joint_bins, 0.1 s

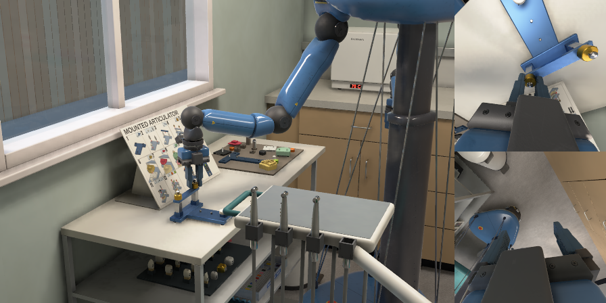R joints 45 -1 114 0 -114 -45, 319 -456 883, 0 0 -100, 0 -100 0, 94. L joints 80 29 76 0 -104 89, 172 728 892, 0 -1 -100, 19 98 -1, 24. Torso joints 711. Base. Camera -1420 1698 1563, 79 -55 -29, -57 -82 -1

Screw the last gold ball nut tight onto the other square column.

128 128 128 128 128 128 255 128 128 128 128 128 86 1 128 128 128 128
